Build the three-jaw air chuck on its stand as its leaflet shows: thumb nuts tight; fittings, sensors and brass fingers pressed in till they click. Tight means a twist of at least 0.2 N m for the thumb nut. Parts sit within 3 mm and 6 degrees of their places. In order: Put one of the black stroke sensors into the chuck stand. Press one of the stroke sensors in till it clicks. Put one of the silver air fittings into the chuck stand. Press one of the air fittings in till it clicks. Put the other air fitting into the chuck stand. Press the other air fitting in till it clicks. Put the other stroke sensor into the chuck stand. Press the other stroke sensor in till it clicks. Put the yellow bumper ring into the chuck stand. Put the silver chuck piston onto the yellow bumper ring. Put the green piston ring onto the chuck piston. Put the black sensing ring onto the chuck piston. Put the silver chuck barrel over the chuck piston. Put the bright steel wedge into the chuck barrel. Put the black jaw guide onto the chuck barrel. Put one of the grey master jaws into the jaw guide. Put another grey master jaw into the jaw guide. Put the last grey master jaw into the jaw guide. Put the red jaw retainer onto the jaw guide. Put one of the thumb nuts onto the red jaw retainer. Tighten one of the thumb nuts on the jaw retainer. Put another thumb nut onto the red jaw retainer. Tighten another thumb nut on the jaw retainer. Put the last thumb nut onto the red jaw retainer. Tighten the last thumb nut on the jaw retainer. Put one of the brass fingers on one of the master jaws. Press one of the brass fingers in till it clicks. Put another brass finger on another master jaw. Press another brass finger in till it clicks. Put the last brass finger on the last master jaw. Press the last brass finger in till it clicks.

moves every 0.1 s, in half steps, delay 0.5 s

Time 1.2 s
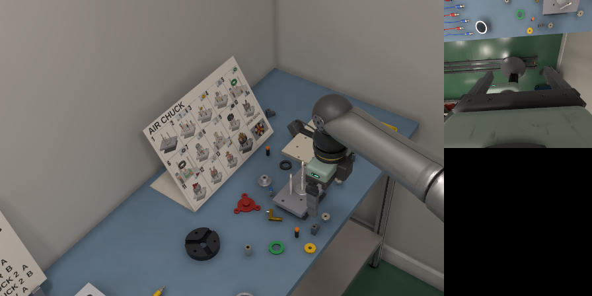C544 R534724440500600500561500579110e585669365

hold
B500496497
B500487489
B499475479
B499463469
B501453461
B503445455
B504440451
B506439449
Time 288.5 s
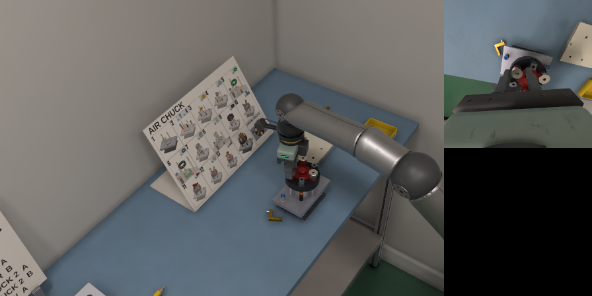C544 R521777508500600500536500593033e578711438

R509508588525534506500
R511530596528538508500
R511540599529540511500
R511546599528540512500
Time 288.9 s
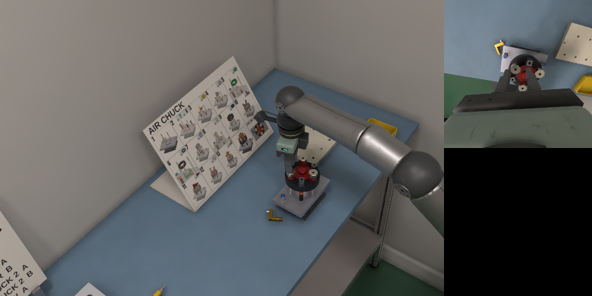C544 R521768511500600504541497591033e579711440

R510548601528538515500
R511544599529536518500e478536520
R511544599528536520500
R510544598527536521500
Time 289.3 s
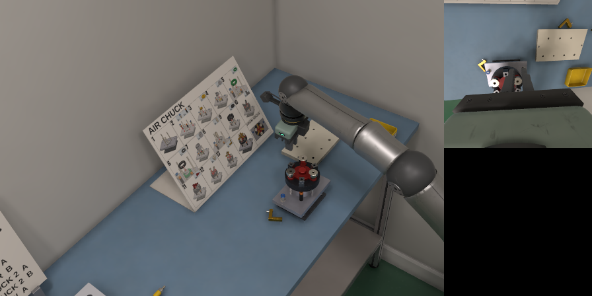C544 R523770530498597522564484575014e577716445

R511544599527534524500
R511544599529532525500
R511546596526532526500
R509548584523526524500
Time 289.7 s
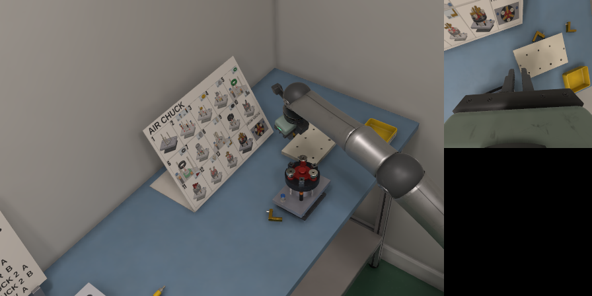C544 R526780553497590542584480550014e572725450

R507550568520520522500
R503544540513512513500
R502536515506504506500
R499518502
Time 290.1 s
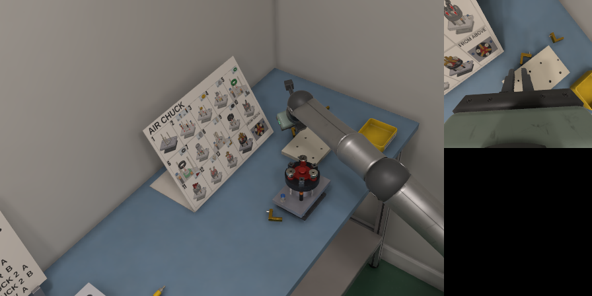C544 R528790574495579561597489522014e570737459

R500506500
R500502500
hold
hold
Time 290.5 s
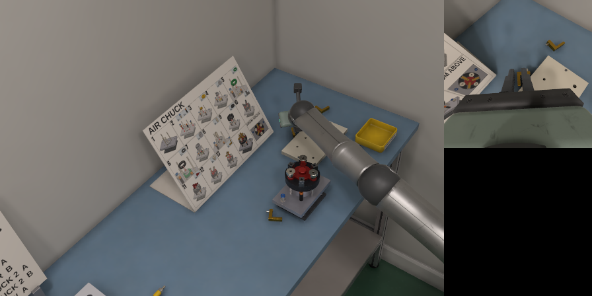C544 R530800587494571570600499509014e569746463

R500508500
R500516500500502500500
R498520499
R498520499
R500520500
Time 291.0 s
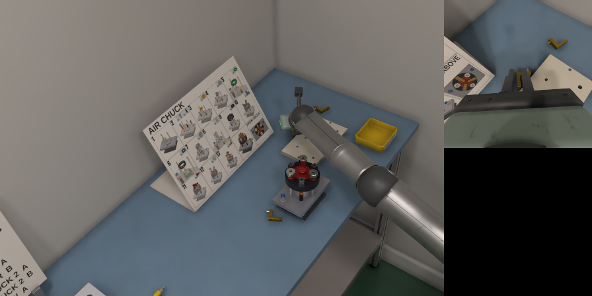C544 R530802587494571570600500509014e569746463

R500520500
R500516500
R500510500500500500486
R500504500
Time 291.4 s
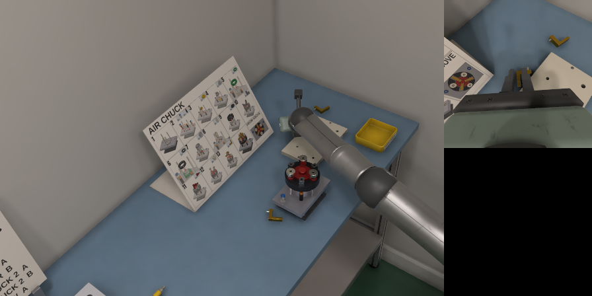C544 R530805587494571570600500508014e568748463

hold
hold
R500498500
R500482500
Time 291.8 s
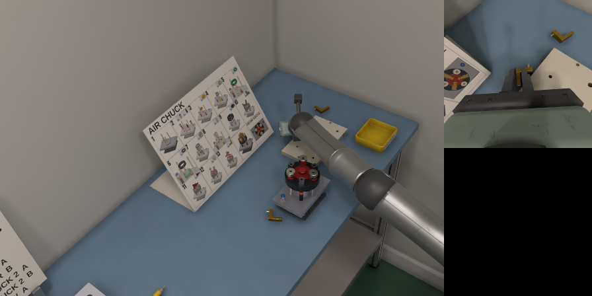C544 R530809587494571570600500508014e567750463

R500460500499500502500
R503440495495504508500
R505434489489508517500
R508450479478516531500
R512474472468524544500
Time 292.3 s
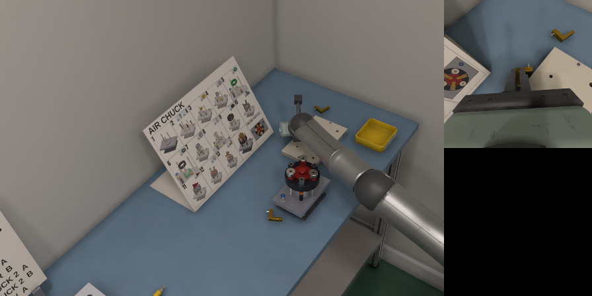C544 R530809587494571570600500508007e568749463

R515488472464526546500
R515496469463528545500
R515504469459528543500e534478514
R513506468457528542500
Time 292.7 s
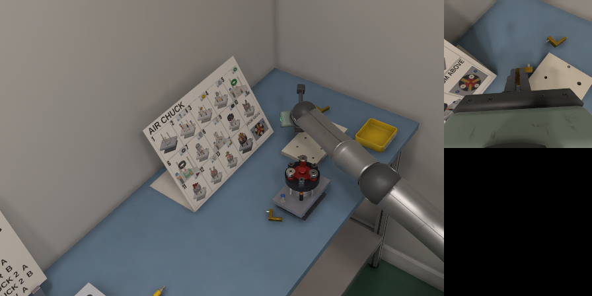C544 R530796585490574566599511503007e572740464

R515506469457530539500
R516504467453530537500
R516504467452530536500
R515504469449530532500
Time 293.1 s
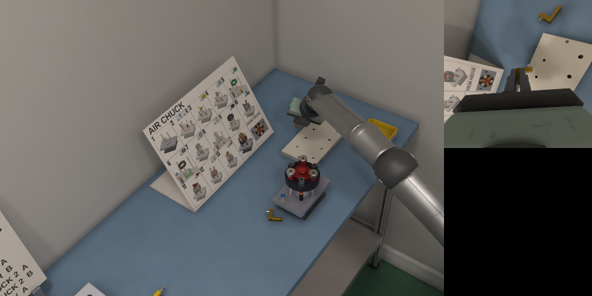C544 R533794578474584548588541475007e581732466

R515504469449530529500
R515504469448530527500
R516502467446528526500
R516504467446526523500
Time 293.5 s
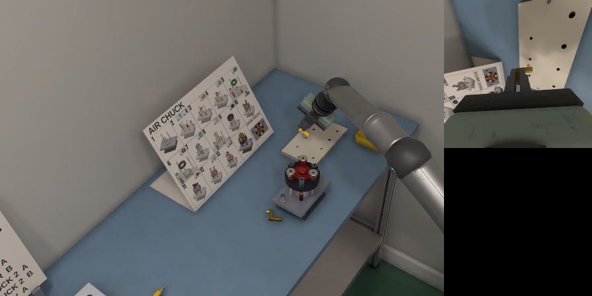C544 R536795571457586526564550441007e589729470

R515512472449522518500
R512522477456518515500
R507528485473512509500
R503528495491504504500
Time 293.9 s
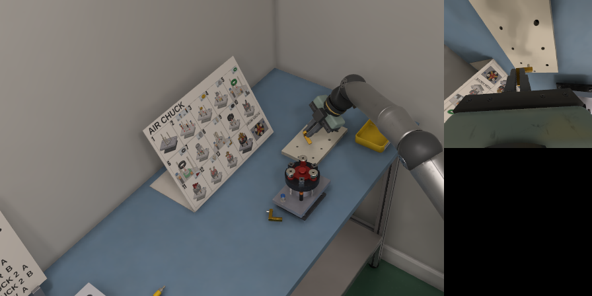C544 R540796564442581505537532413007e596730475

R499518497
hold
R500498500
hold
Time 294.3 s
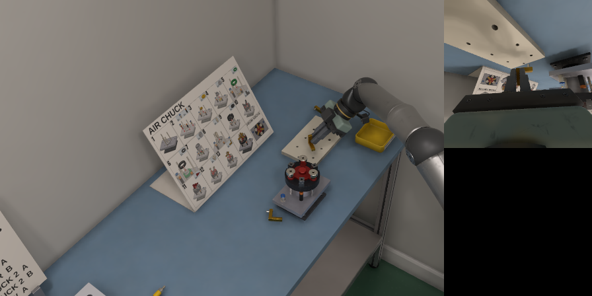C544 R542799558431571488519502402007e600733480

R500502500
R500506500
R502512501
R502514501
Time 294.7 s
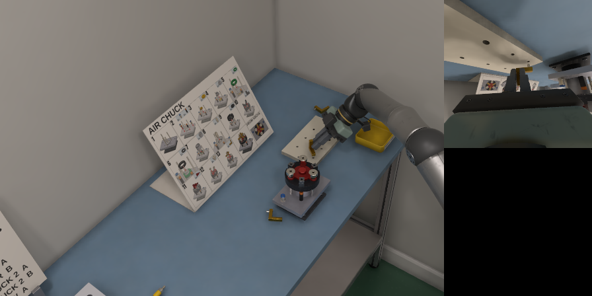C544 R543802557430570487519500402007e600734480

R500512500501500503500
R500512500
R502508501500500500500
hold
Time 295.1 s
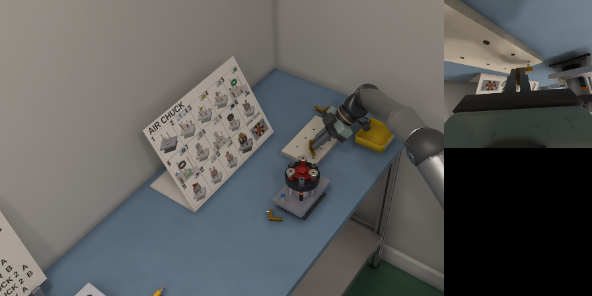C544 R543803558430571487519500402007e600735481

R500502500
hold
hold
R500502500500500500510
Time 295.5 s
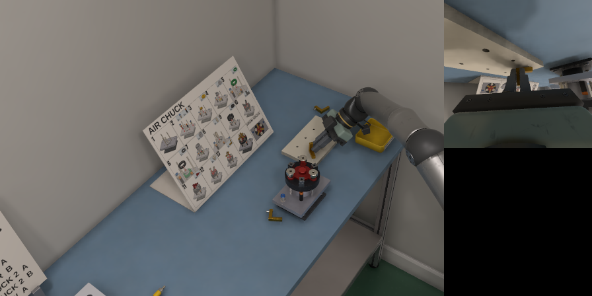C544 R543806558430570487519501402007e601736481

R500502500500500500507
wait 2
R500488500
R500468500
R500444500504498498500e496480488
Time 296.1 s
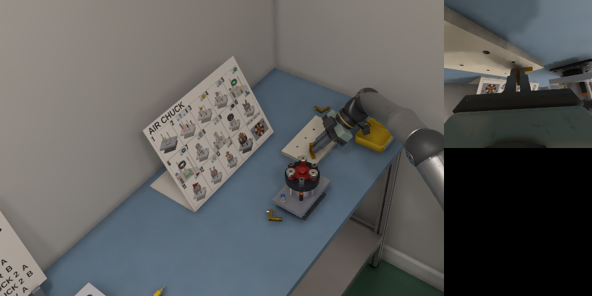C544 R543806558430570487519500402017e601736481

R500422500508492495500e494476482
R496426495517482492500
R500450493530470486500
R498472492535462482514
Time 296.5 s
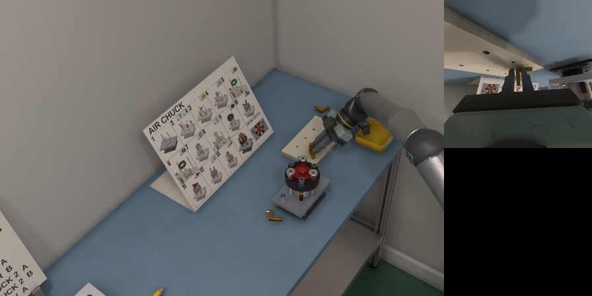C544 R543804558430570487519500402014e601735481

R498486492536458480500
R500496493534454479500
R499502490533454478500
R498506492530452479500
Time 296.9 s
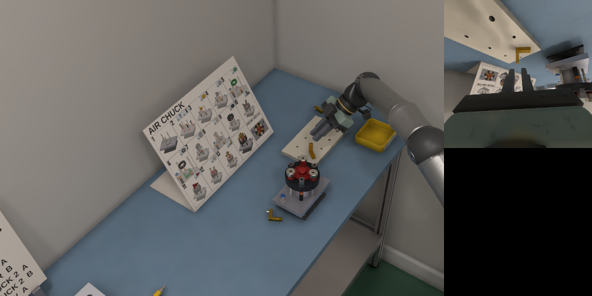C544 R543789557435575488529509405014e599729477

R499506490528450477500
R500508493525450475500
R501506491522450476500
R501508491518448476500
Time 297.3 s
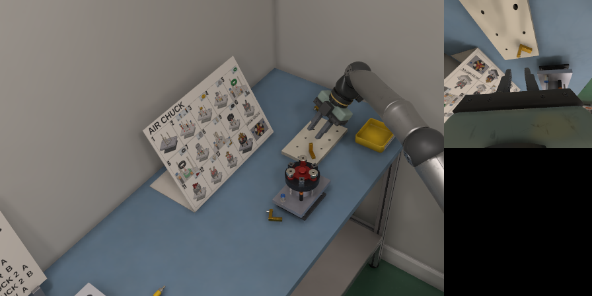C544 R543787555451587490561526425028e595728473

R501506491516448475500
R498508492513448475500
R501510491511448474500
R501514494508456479500
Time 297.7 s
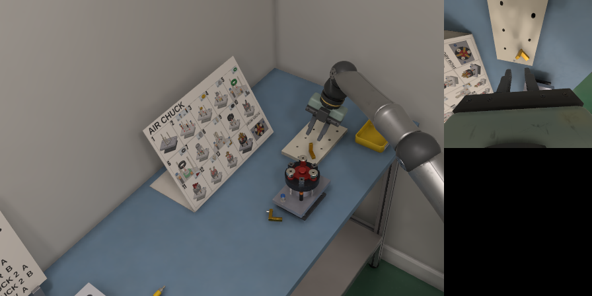C544 R542788553471595494588525460028e590730471

R500518496503474488500
R501516498501490494500
R498508499
R500500500500500500500
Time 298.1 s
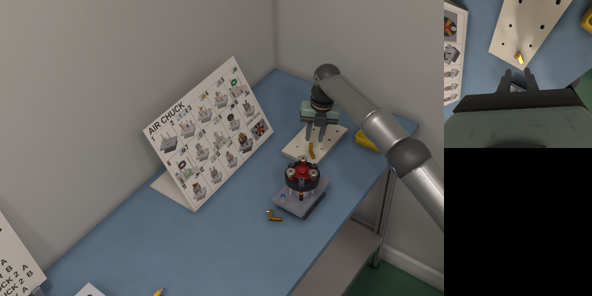C544 R542790551491600498600509501028e584733470

hold
R500500500
R498506499
R500516500
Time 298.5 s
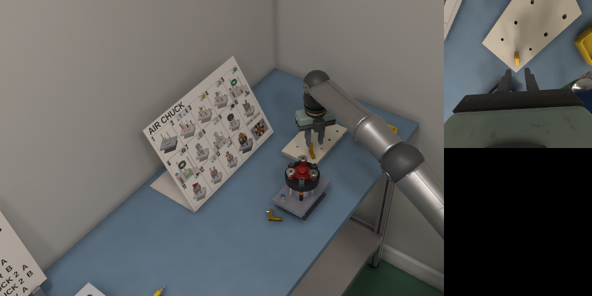C544 R543793551500600500598500519028e582734469

R500524500
R500526500
R500526500
R500526500
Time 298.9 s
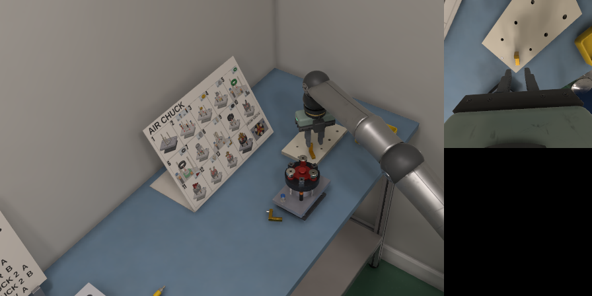C544 R543793551500600500598500519028e582735469

R499526502
R500526500e492508497
R500526500e490508496
R500524500
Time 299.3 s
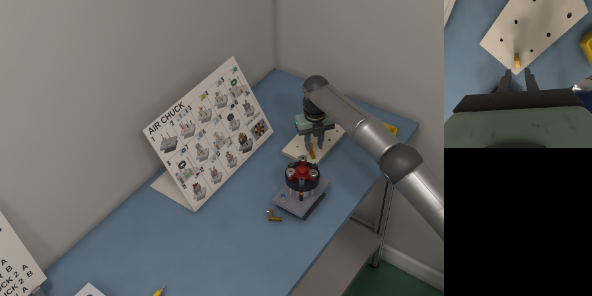C544 R543798551500600500598500519028e582735469

R500520500
R500514500
R500508500
R500504500
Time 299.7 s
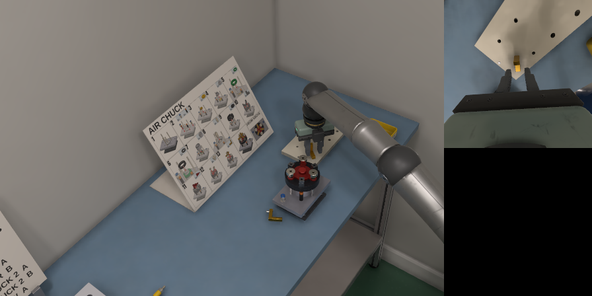C544 R543804551500600500598500519028e580737469

hold
R500500500499500502472
hold
R500500500500500500500
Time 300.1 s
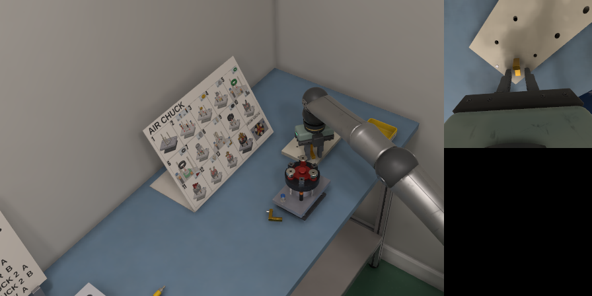C544 R543808551500600500598500519028e580738469

hold
R500496500
R500478500
R500456500
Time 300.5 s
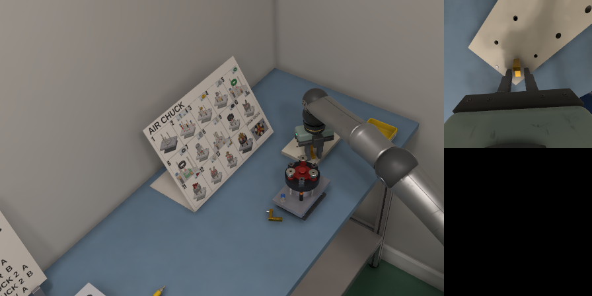C544 R542809551499600500598501519011e580738469

R499430494
R495410485500502500500
R492402471500506500500
R487408457500510500500
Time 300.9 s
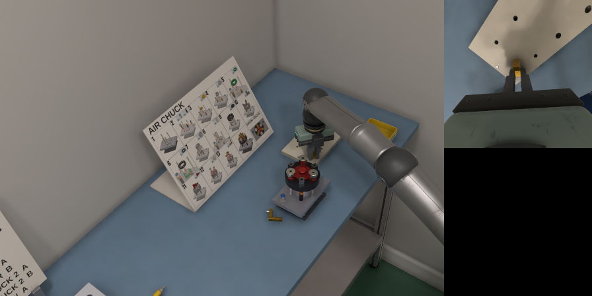C544 R542807551500600500598500519011e580737469

R481420439500512500500
R477430427498514499500
R476442417498516499500
R475454411501518498500
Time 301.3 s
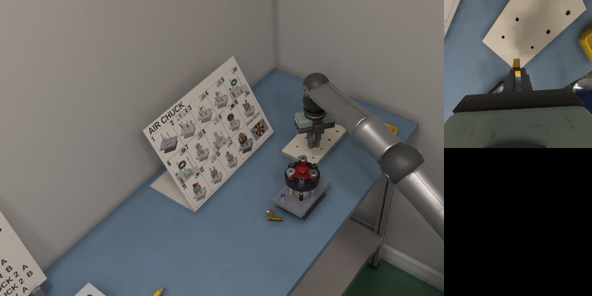C544 R541788547499600500599501517011e582731466

R473458408501518498500e494452423
R472460409498518499500e498458428
R472470412498518499500e504462434
R476484417500518500500e506468438
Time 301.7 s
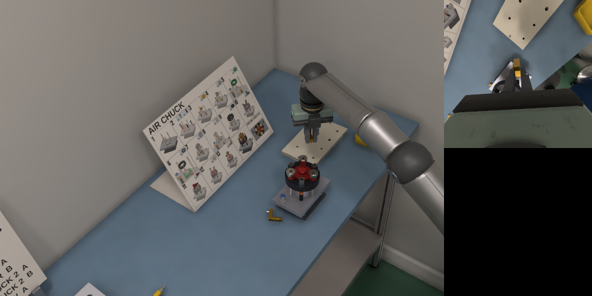C544 R537773532499600500600501506011e582718453

R479516435500514500500
R487542457500508500500
R494548480
R498536492
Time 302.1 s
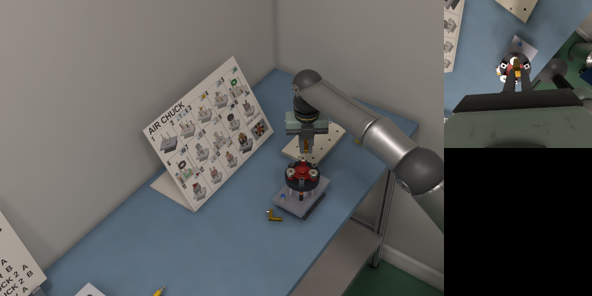C544 R531764511500600500600500491011e581707436

R499518497
hold
hold
hold
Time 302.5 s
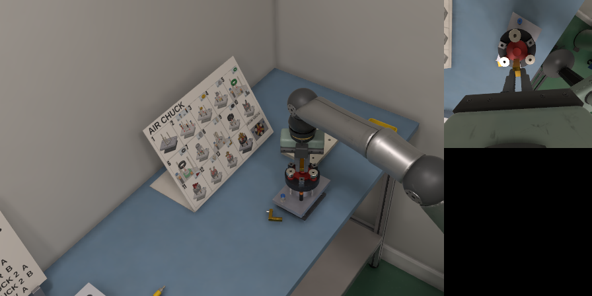C544 R527771501500600500599500484011e581704429

R499500502
R501504503497500501500
R502508501496498502500
R502508501497498501500
R500508500
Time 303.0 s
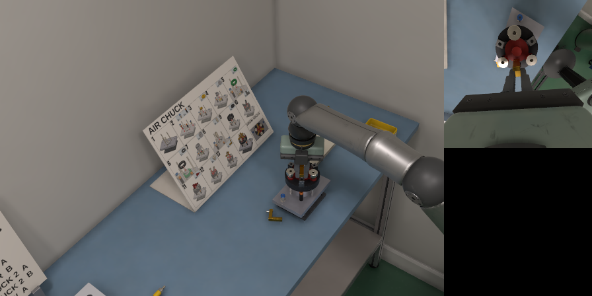C544 R527773501500600500599500485011e581704428

R499510502
R500508500
R500510500
R500510500
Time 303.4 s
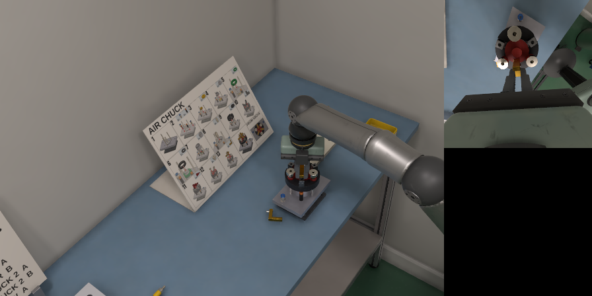C544 R528775501499600498599501485011e581705430

hold
hold
R500500500500500500510
R500500500500500500507
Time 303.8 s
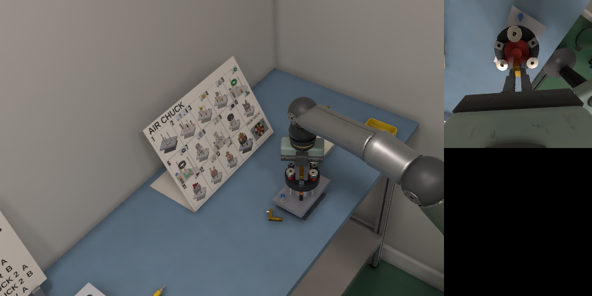C544 R527777501499600498599500485011e581705430

R500498500
R500488500
R500480500
R500484500502500501500
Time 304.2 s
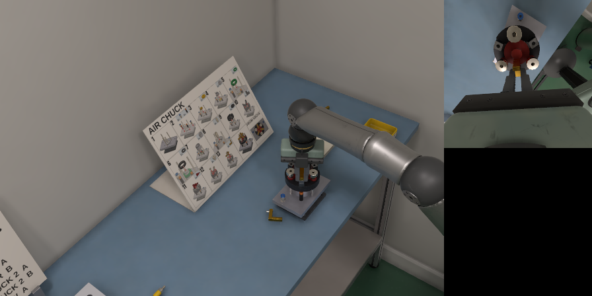C544 R527777501499600498599500485021e581705430

R499492502503500499500
hold
hold
R500500500502500501482
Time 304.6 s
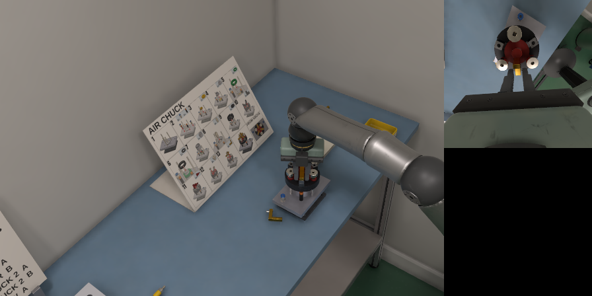C544 R527775501499600498599500485018e581705430

hold
R500498500500500500500
hold
R500502500
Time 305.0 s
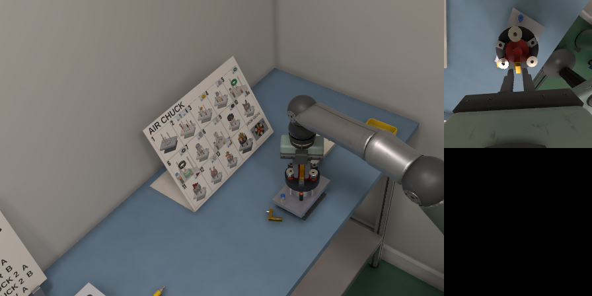C544 R527774501500600499599500485018e581705429

R500508500
R500512500
R501514498
R500516500
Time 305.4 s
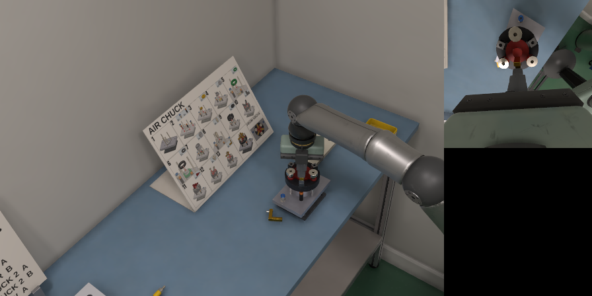C544 R527774501499600500599501485000e581704429

R500522500
R500528500
hold
R500526500
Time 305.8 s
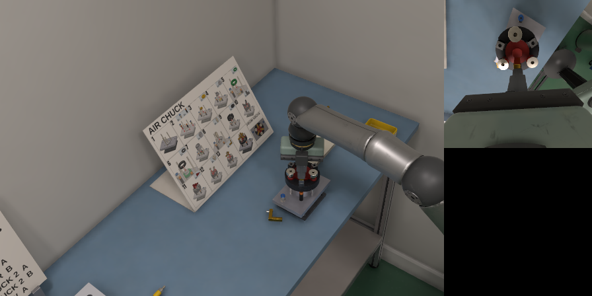C544 R527775501499600500599501485000e581704429

R500518500
R500510500
R500500500
R500494500
R500492500
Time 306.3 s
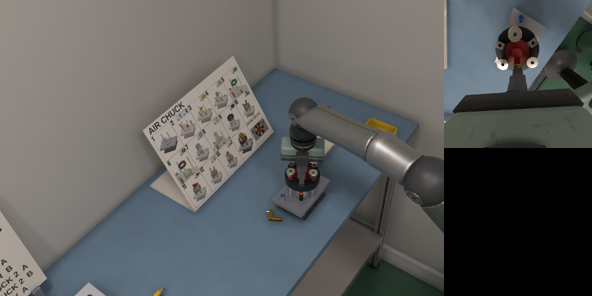C544 R527775501499600501599501486000e581704429

hold
hold
hold
R497488498499490497500
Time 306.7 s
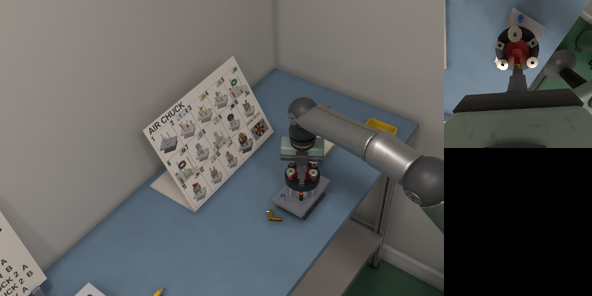C544 R527775501499600500599501485000e581705429

R490476496499476494515
R481484493498460492500
R476498492496446488500
R473508490494440487500
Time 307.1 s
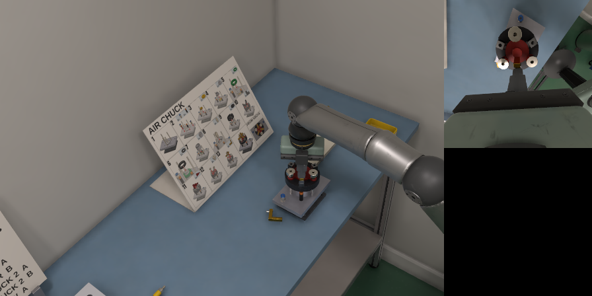C544 R527774501499600500599501485000e581704429

R473512490493440489500
R473512490491440488500
R473512490489440488500
R472516488487442490500
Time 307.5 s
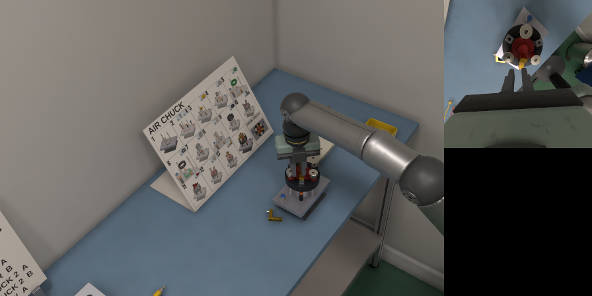C544 R524771500506600499599494515015e579707432

R474518489486442489500
R473526490484442488500
R473536490484442488500
R475554491483444489500
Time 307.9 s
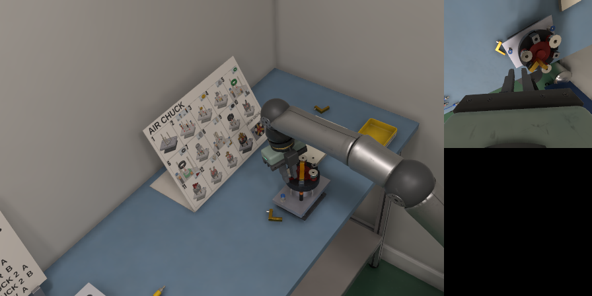C544 R517773497516599497580488559015e573715436

R476572490482450491500
R483586494487464494500e472544504
R489586495492478497500e479532496
R495566497497490498500
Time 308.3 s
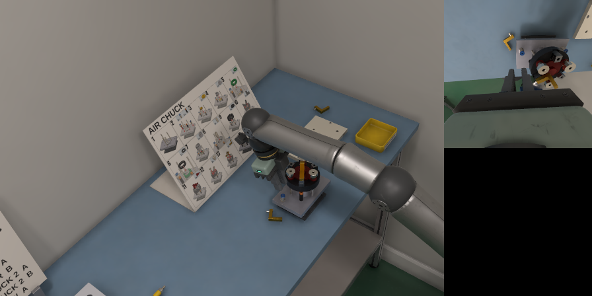C544 R512779495527596496545491589015e566725441

R500542500
R500518500
R500506500
hold
